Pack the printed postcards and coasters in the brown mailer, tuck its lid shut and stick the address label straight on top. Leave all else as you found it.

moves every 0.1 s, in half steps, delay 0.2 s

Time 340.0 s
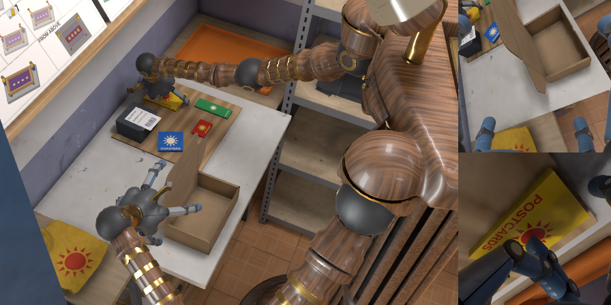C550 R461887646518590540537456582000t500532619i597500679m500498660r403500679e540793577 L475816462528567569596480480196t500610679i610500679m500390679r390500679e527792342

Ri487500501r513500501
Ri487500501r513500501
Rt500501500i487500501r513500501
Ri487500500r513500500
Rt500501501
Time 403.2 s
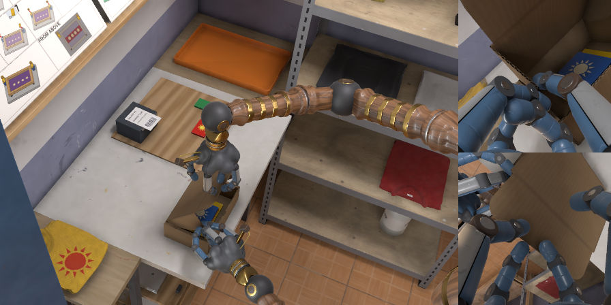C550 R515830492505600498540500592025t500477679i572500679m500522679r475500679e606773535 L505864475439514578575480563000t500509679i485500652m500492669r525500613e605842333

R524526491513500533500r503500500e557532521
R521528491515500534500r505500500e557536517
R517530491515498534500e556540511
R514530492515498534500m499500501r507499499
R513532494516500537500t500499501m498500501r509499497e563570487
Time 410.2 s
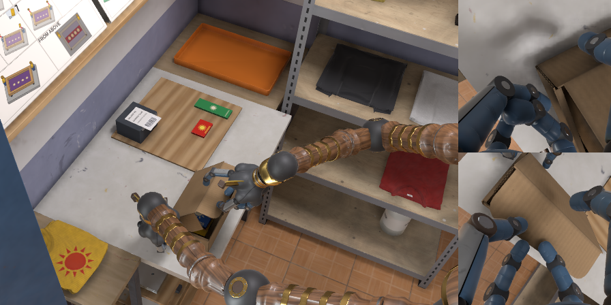C550 R522841489451584521540501592030t500473680i572500679m498523679r478498677e640807531 L476884479507596528498472596087t500585679i485500652m500478679r525500613e535785382

L510498494
hold
hold
hold
hold
hold
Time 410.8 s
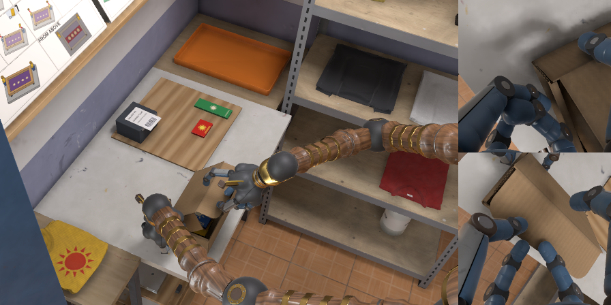C550 R522841489451584521540501592030t500474680i572500679m498523679r478498677e640807531 L478884478507596528498472596087t500585679i485500652m500478679r525500613e534786378

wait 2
R501504498504500505500 L502496497
R503510499506498510500
R505518499508498518500t500506498m502499500r496503503
R507526500512498528500t500509496r495505503e562540480
R507532500513498533500t500512495r495507503e576556463
R505532499513498533500t500508496r495505503e573550461
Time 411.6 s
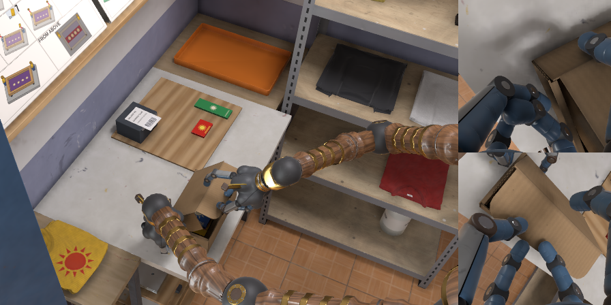C550 R522844489442578524539500592027t500476680i572500679m499523679r477499678e649812529 L478884478507596528498472596087t500585679i485500652m500478679r525500613e534786378

R499534497512498528500t500499500m500502501r500499500e560546456
R492536498508500518500t500494503m499504502r502496499e544542451 Lt500501499
R487532499502500504500t500493503m498506503r503496498e513526466
R485526503496498491500m496506503e481506489 Lt500502499
R485526505491500479500t500495502m495505503e460494502 Lt500502500
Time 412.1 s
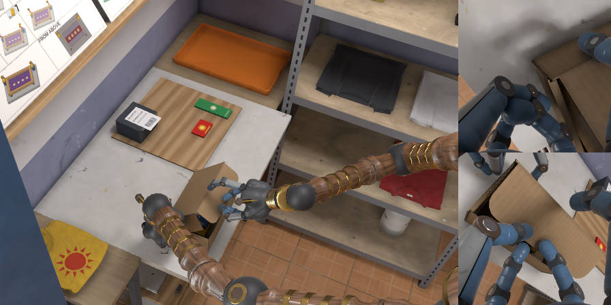C550 R522852490426560531538500592019t500482677i572500679m501521678r473502680e663823520 L478884478506596528498472596088t500585679i485500652m500478679r525500613e534786378

R488528505488500472500t500498501e446488506 Lt500501501
R493532500488500472500t500498501e451488504 Lt500500502
R498534499491500476500t500498501m501500500e461490500 Lt500498503
R504536498494500483500t500498502i499500500m504497498e476496498 Lt500497502
R507534495495500488500i498500500e489500496 Lt500496501
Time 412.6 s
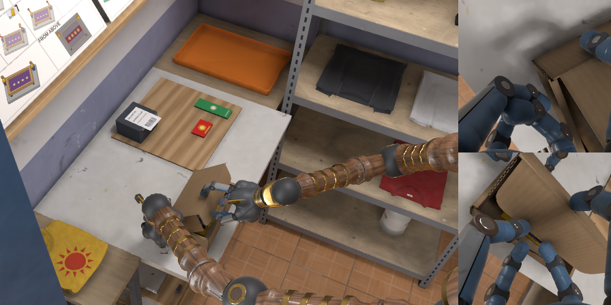C550 R519861491440576525538500592028t500478679i573500679m496526681r475500679e653822519 L478884478507596528498472596090t500587679i485500652m500478679r525500613e534786378

R510528494497500494500i497500501e493502496 Lt500497499
R507518495498500496500t500498501i495500501 Lt500497497
R504510498 L504498498t500499496
Lt500498496
hold
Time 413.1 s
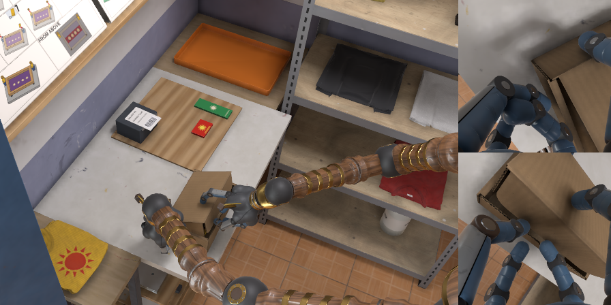C550 R520868490446581522538500593026t500477680i575500679m500523679r475500679e652822519 L478884478506596528498472596088t500586679i485500652m500478679r525500613e534786378

Lt500498500
Lt500497503
R498500499499500495500 Lt500491504
R498500499497500489500 Lt500491504
R497500501492500482500 Lt500491504
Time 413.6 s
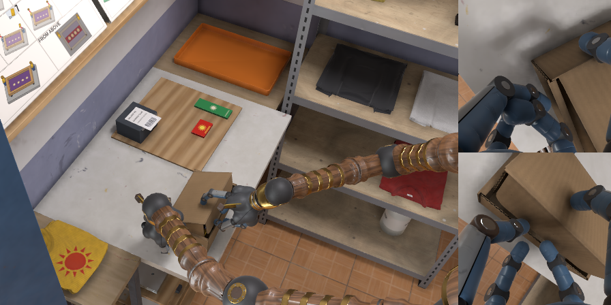C550 R520869490447582521538500593027t500477680i573500679m500523679r475500679e652822519 L478884478506596528497472596087t500584678i485500652m500478679r525500613e534786378

R495500501491500476500 Lt500496503
R496500500490500473500 Lt500501501
R500502500491498472500e441470510 Lt500506498
R505508499492498474500 Lt500507496
R512512495491500479500 Lt500503495
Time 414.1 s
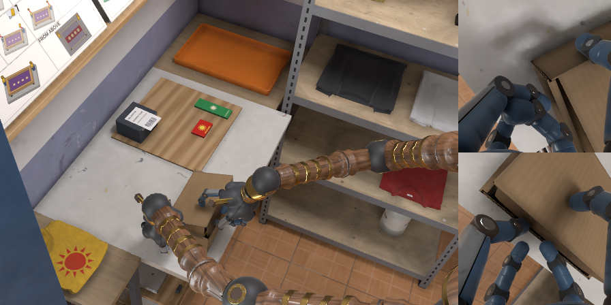C550 R521869490465593514537500593027t500476680i571500679m500523679r475500679e641817521 L478884478506596528497472596086t500584681i485500652m500478679r525500613e534786378

R517516494491500479500t500502499i503500500m500499500 Lt500503495
R520520493491500479500t500502498i503500499 Lt500500496
R514516492495502485500i502501498e477490500 Lt500499499
R508510493496500491500i498501499 Lt500495504
R505504499497500494500t500499501i493501499 Lt500491504
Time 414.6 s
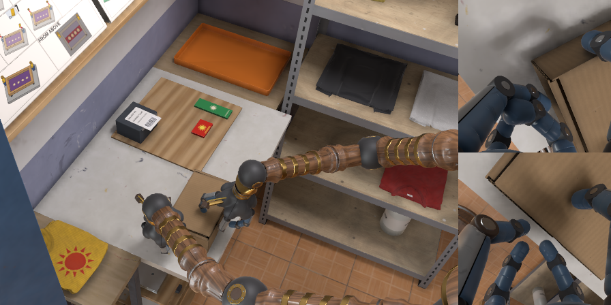C550 R525874489481598507537500593024t500478678i577500678m500523679r475500679e635815521 L478884478507596528498472596090t500587675i485500652m500478679r525500613e534786378

Rt500499501i488500500 Lt500491504
Ri490499501 Lt500491504
R501500498
Ri495499502 Lt500502502
Ri496498502 Lt500511499
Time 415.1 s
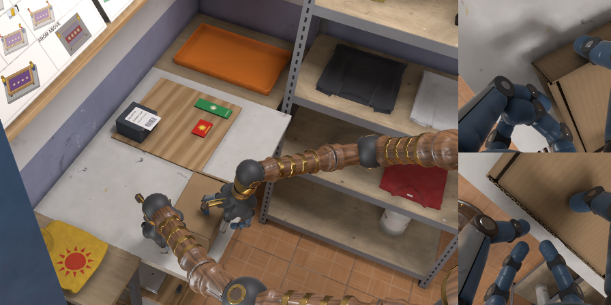C550 R525874489483598506537501593025t500478679i571500678m500522679r475500679e635815521 L478884478506596528498472596081t500578681i485500652m500478679r525500613e534786378

R504490498i498498502 L499492495t500513497
R507476495i500498502 L491480492500498500500t500508496
R511458493500496500500i503500500 L484458488t500501497
R517446487500492500500i503501499e497486514 L481438485502498501500t500497499
R522452478499484502500e502486517 L484426484501500503500t500496501
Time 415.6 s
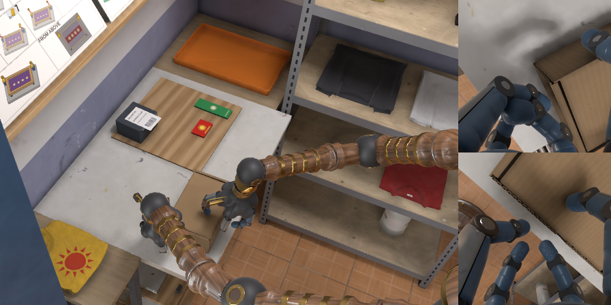C550 R526869488483598506536501593025t500478679i570499681m500522679r475500679e635814521 L476880477506596528497472596092t500589678i485500652m500478679r525500613e532785376

R522466469497476505500e510492515 L488426484501504505500t500497501
R523478465496470507500i501501499 L492442486506512510500
R521484464498466508500 L489464487508518514500
R521486464498466508500 L490482490511522518500
R521486464496466507500 L487490490513524521500
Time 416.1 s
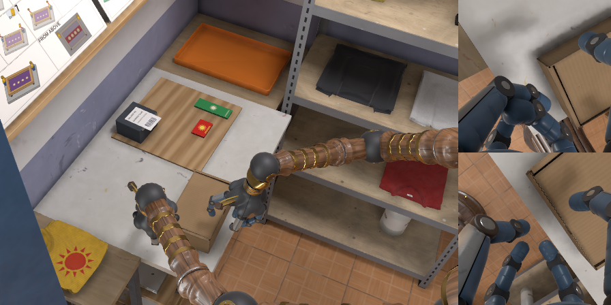C550 R531861481478597500516504599025t500478679i572500679m500522679r475500679e639813525 L472864474501595531504469595088t500585679i485500652m500478679r525500613e527781366

R522486462496466507500e514492515 L488492489512524523500
R522486462496466507500 L490492490512524523500
R523484465496466507500 L490492490512526523500e501510466
R522484462496466507500 L489492491512526523500e502508469
R524486463496464507500 L487490490513524521500
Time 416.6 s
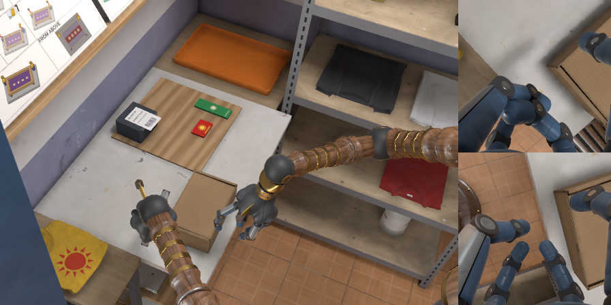C550 R537857469471595488479506598025t500478679i572500679m500522679r475500679e645812529 L467861472490589544536463585088t500585679i485500652m500478679r525500613e527785352

R521486464496464507500 L488492489513524521500
R521486464494466506500 L487492490512524523500
R521486464494466506500e504488514 L487494490512524523500
R521486464495466509500e503486515 L489492491513524521500
R521486464495466509500e499486513 L488492489513524521500
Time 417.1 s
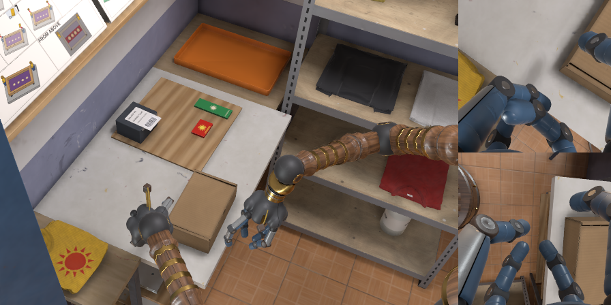C550 R542853458471592475447507585025t500478679i572500679m500522679r475500679e648809532 L463859471483581557563465569088t500585679i485500652m500478679r525500613e529790342

R522484462496466507500 L488494489512524523500
R521484464496466507500 L489492491512526523500
R521486464496466507500 L487492490512526523500
R521486464495466509500 L487492490513524521500e507510492
R521486464495466509500 L487492490513524521500
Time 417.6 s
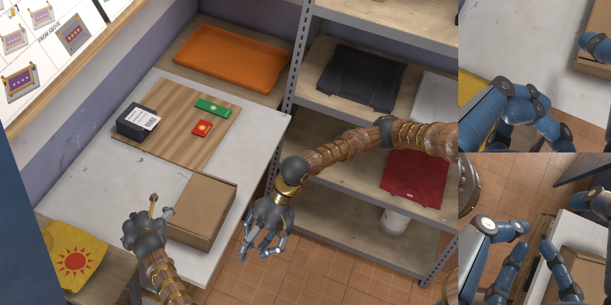C550 R548849448474589463422504563025t500478679i572500679m500522679r475500679e648806535 L459857469482569570584474547088t500585679i485500652m500478679r525500613e532794336

R520488465496468507500 L487490490512524523500
R516490472497476505500 L487492490512524523500
R512492484498484503500 L488492493512526523500
R507496492499492502500 L490494494513524521500
L491494492511522520500
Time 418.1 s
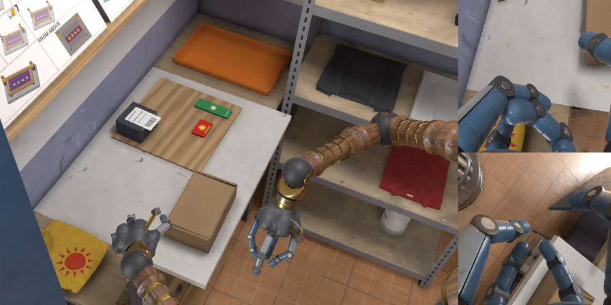C550 R552846440479587455409500542025t500478679i572500679m500522679r475500679e647804536 L455855467486558580596487526088t500585679i485500652m500478679r525500613e535797334

L492494493507516516500
L496494495506510510500
hold
L503498499
hold
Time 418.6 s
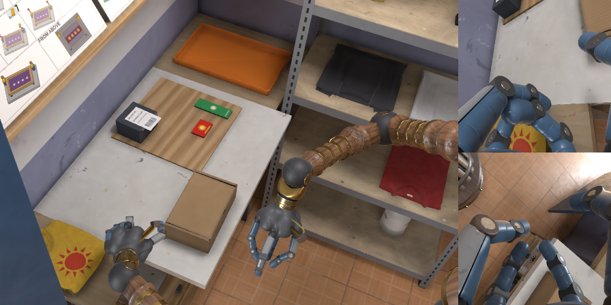C550 R552846440480587454408500540025t500478679i572500679m500522679r475500679e646804537 L452854466492550586600500510088t500585679i485500652m500478679r525500613e537801338

hold
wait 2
Lt500479500i508500508r497500510
Li509500509
Lt500481500i509500509r496500510
Lt500485500i510500508r496500510
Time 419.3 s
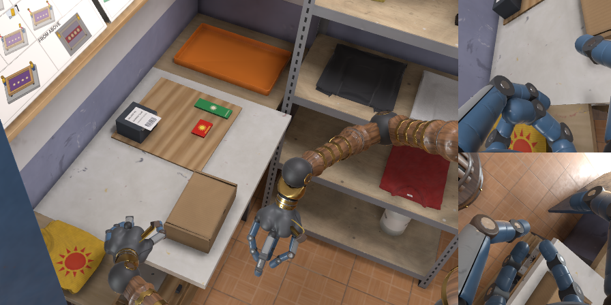C550 R552846440480587454408500540025t500478679i572500679m500522679r475500679e646804537 L452854466491550586599500510072t500569679i491500658m500478679r524500619e537801338

Lt500486500i510500508r495500510
Lt500486500i510500508r495500510
Li511500508r495500510
Li511500507r494500510
Li510500506r494500510
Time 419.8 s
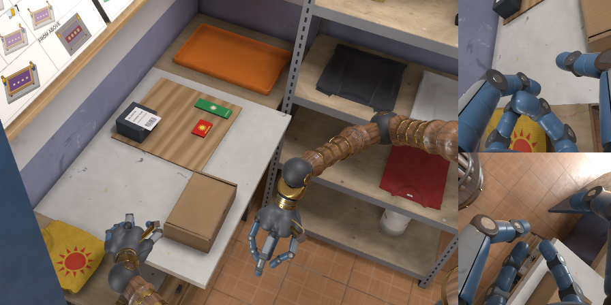C550 R552846440480587454408500540025t500478679i572500679m500522679r475500679e646804537 L452854466491550586599500510052t500549679i504500668m500478679r518500632e537801338

Li509500504r493500509
Li509500503r493500509
Li508500503r493500509
Li509500503r492500509
Li508500503r492500509
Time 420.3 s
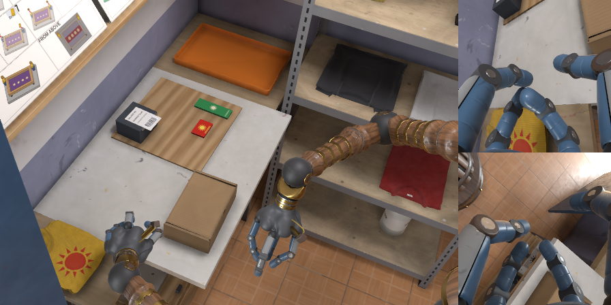C550 R552846440480587454408500540025t500478679i572500679m500522679r475500679e646804537 L452854466491550586599500510050t500547679i518500676m500478679r509500646e537801338

Lr492500509
L503498499i503500501r491500508
Li501500500r491500508
Lr490500508
Lr490500507
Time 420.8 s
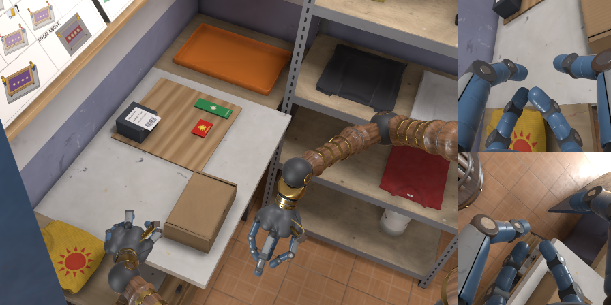C550 R552846440480587454408500540025t500478679i572500679m500522679r475500679e646804537 L452854466491550586599500510050t500547679i527500679m500478679r495500661e537801338

Lr490500507
Rt500503500i498500501r500500501 Lr489500507
Rt500515498i490501506m500502504r499501504 Lr489500506
Rt500533492i475503510m499502506r498502506 Lr489500506
Rt500542484i467504509m499511509r494503508 Lr489500505
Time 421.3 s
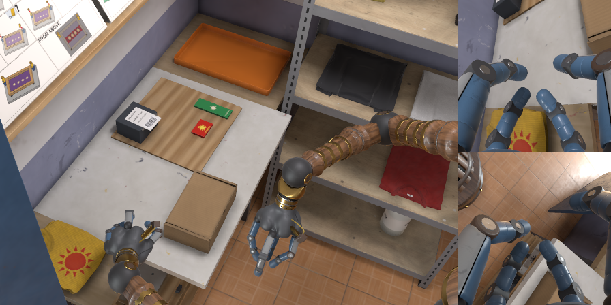C550 R552846440480587454408500540021t500482679i570500681m500523680r474500681e646804537 L452854466491550586599500510050t500547679i527500679m500478679r479500672e537801338

Rt500535483i468504505m499505505r495502506 Lr488500505
Rm500499502r496501504 Lr490500504
Rt500509494i487501499m500498500r500501501 Lr491500503
Rt500503498i493500498m500497499r502500499 Lr494500501
Rt500498501i492498490m500490490r509499491
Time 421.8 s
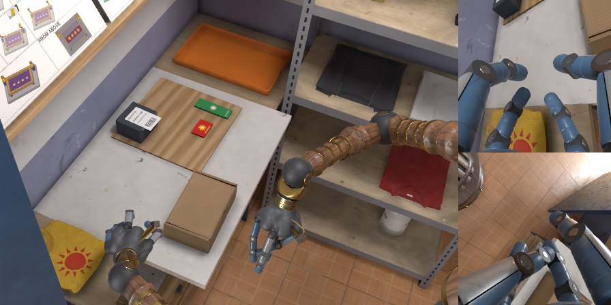C550 R552846440480587454408500540000t500525663i534505690m499532689r467503690e646804537 L452854466491550586599500510050t500547679i527500679m500478679r464500679e537801338

Rt500484511i495496472m500494470r505498471
Rt500474517i502496452m501498452r501497452
Rt500479514i512497454m501504452r488498454
Rt500483511i511498475m501496462
Rt500494502i507499493m500507491
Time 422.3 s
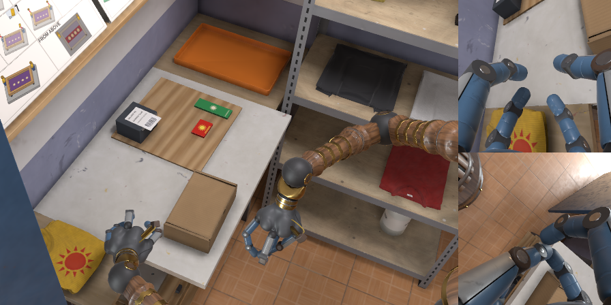C550 R552846440480587454408500540002t500506676i526501643m500527645r475500643e646804537 L452854466491550586599500510050t500547679i527500679m500478679r460500679e537801338

Ri503500496m500505497
Rt500497502
Lm500508497
Lm500512494
Lm500512494
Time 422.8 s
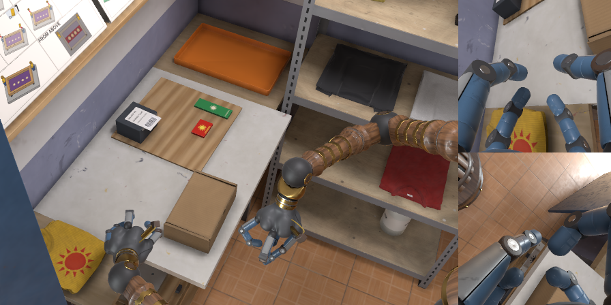C550 R552846440480587454408500540014t500500679i533500632m500534633r466500633e646804537 L452854466491550586599500510050t500547679i527500679m500478679r460500679e537801338

Lm500511494
Lm500511493
Lm500511493
Lm500510493
Lm500510492
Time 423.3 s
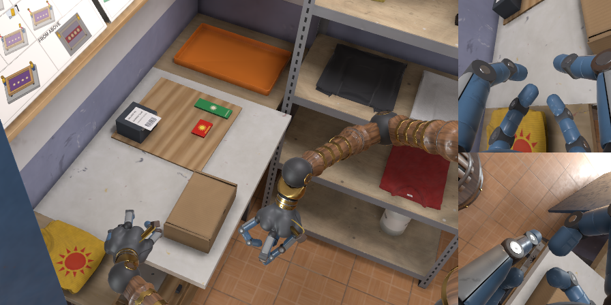C550 R552846440480587454408500540015t500500679i534500632m500534633r466500633e646804537 L452854466491550586599500510032t500547679i527500679m500496670r460500679e537801338

Lm500510492
Lm500509492
Lm500509491
Lm500509491
Lm500508491
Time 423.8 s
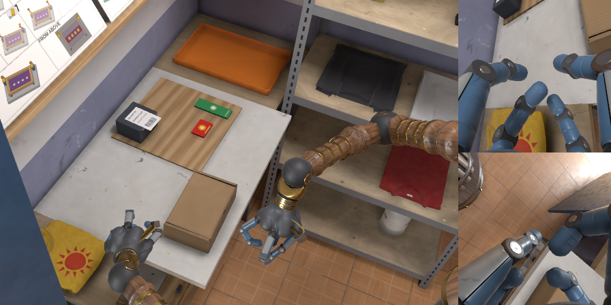C550 R552846440480587454408500540015t500500679i534500632m500534633r466500633e646804537 L452854466491550586599500510017t500547679i527500679m500510658r460500679e537801338

Lm500508490 B501500499
Lm500508490 B506498495
Lm500507490 B514495490
Lm500505492 B521493484
Lm500503494 B526491479
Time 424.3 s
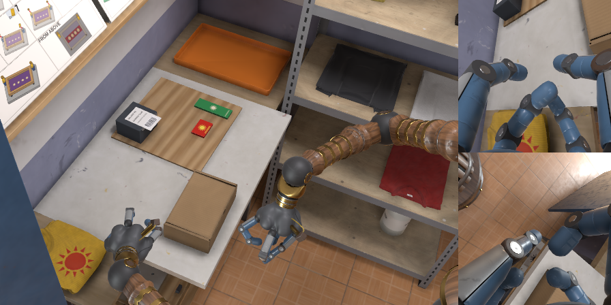C550 R551846443479587455409499542015t500500679i534500632m500534633r466500633e646804539 L452853471493550587600500509004t500547679i527500679m500524642r460500679e534801342

Lm500501495 B531489475
Lm500501496 B536487472
Lm500500496 B539486470
Lm500500496 B541485468
R503498499 Lm500500496 B542484467
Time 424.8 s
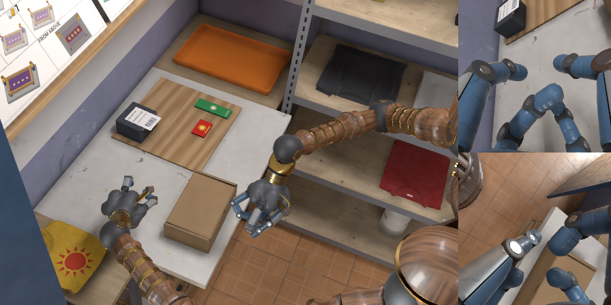C550 R543846468475587457414500550015t500500679i534500632m500534633r466500633e647804553 L446854506501550587600500499000t500547679i527500679m500527634r460500679e516800369

L504498500499502502500m500500496 B542485467
Lm500500496 B540485468
L504496498500500500500m500500496 B537486470
Lm500500496 B534488473
Lm500500496 B529490476
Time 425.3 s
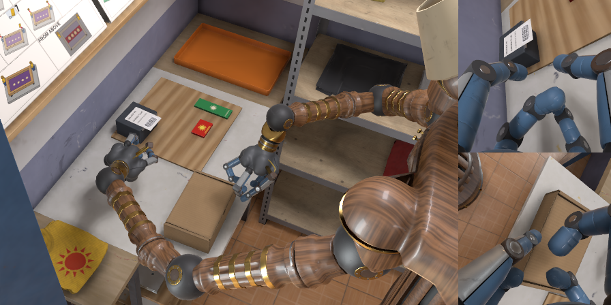C550 R536846500470586460420500561015t500500679i534500632m500534633r466500633e650804572 L445854549512550585599500486000t500547679i527500679m500527627r460500679e497800405

Lm500500496 B523492481
Lm500500496 B517494487
Lm500500496 B511496492
Lm500500496
Lm500500496
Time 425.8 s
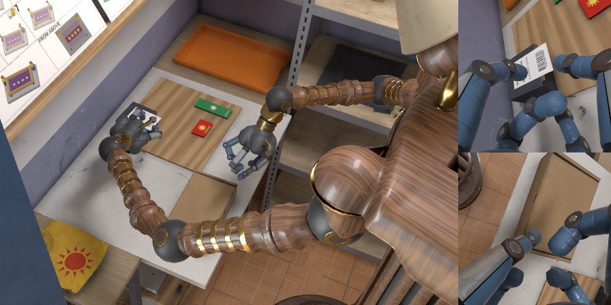C550 R534846516467586462424500566015t500500679i534500632m500534633r466500633e653804581 L447854572518550584598500479000t500547679i527500679m500527621r460500679e489800424

Lm500499496
Lm500499496
Lm500499496
hold
hold
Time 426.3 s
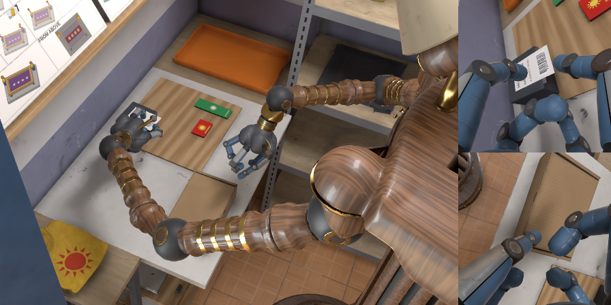C550 R534846516467587462425500566015t500500679i534500632m500534633r466500633e653804581 L447854571518550585598500479001t500547679i527500679m500526615r460500679e489800424

hold
hold
hold
L505510503
L507526508
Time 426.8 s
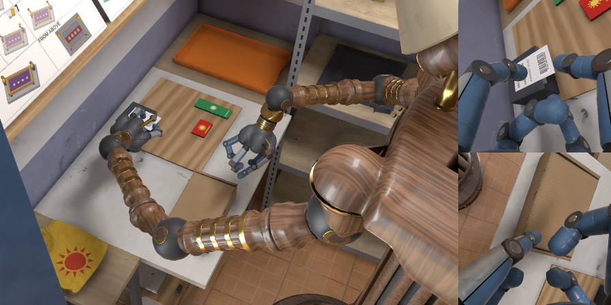C550 R534846516467587462425500566015t500500679i534500632m500534633r466500633e653804581 L447854572518550585598500479002t500547679i527500679m500526614r460500679e489800424

L512546516500502500500
L516558525
L520554534
L519542536
L517526535
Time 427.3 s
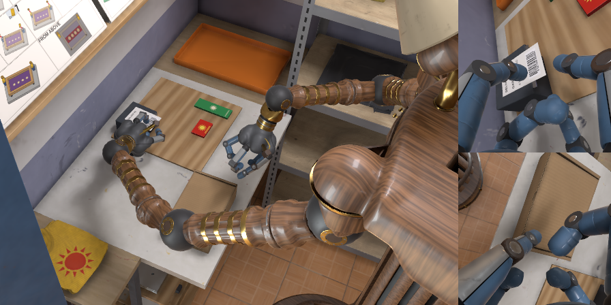C550 R534846516467587462425500566015t500500679i534500632m500534633r466500633e653804581 L450866578519550584598500478002t500547679i527500679m500526614r460500679e494802436

L514512531
L510502522
L506498510
L503494502
hold
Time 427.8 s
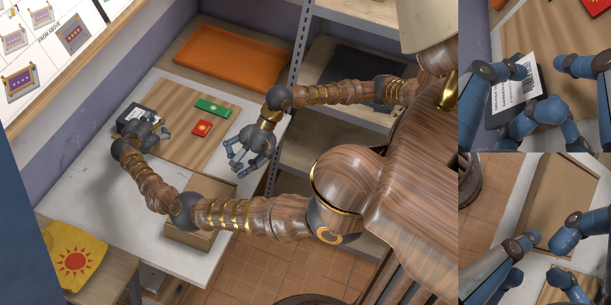C550 R534846516467587462425500566015t500500679i534500632m500534633r466500633e653804581 L453871585519550584598500478002t500547679i527500679m500526614r460500679e498800446

hold
Li495500500r505500501
hold
Li495500500r505500501
Li495500500r505500501
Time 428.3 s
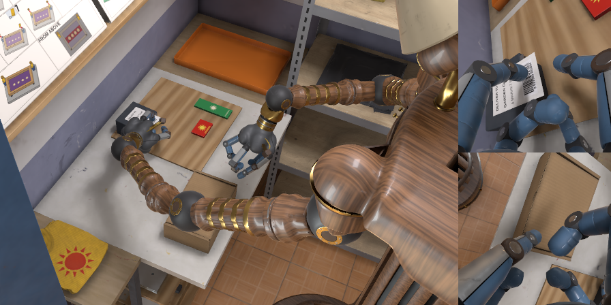C550 R534846516467587462425500566015t500500679i534500632m500534633r466500633e653804581 L453871586519550584598500478002t500547679i525500679m500526614r462500680e498800446

Li495500500r505500501
Li495500500r505500501
Li495500500r505500501
Li495500500r505500501
Li494500499r505500500
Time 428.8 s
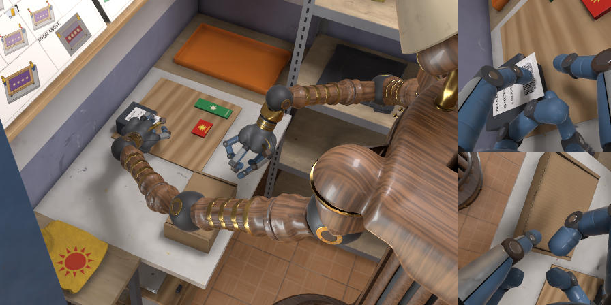C550 R534846516467587462425500566015t500500679i534500632m500534633r466500633e653804581 L453871586519550584598500478002t500547679i518500679m500526614r469500681e498800446

Li492500498r505500500
Li491500497r505500500
Li493500497r505500500
Lr506500500
Lr507500499
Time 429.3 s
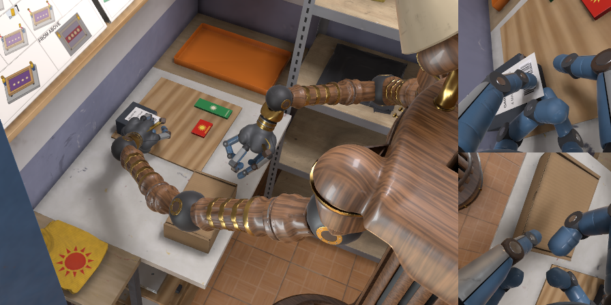C550 R534846516467587462425500566015t500500679i534500632m500534633r466500633e653804581 L453871586519550584598500478002t500547679i508500677m500526614r476500682e498800446

Lr509500497
hold
Lr505500498
hold
hold
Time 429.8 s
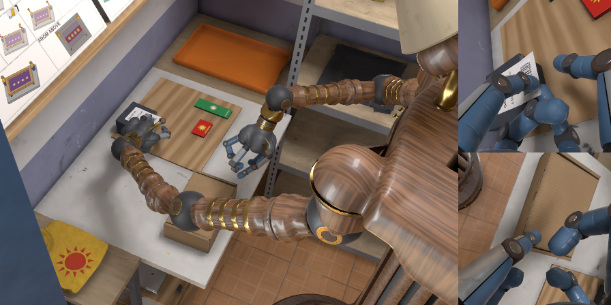C550 R534846516467587462425500566015t500500679i534500632m500534633r466500633e653804581 L453871586519550584598500478002t500547679i505500676m500526614r486500680e498800446

L505490496
L506480494r502500499
L507464488i499500499r502501498e483496477
L508448482r503503498e477494464
L506434478r503504498e476492458
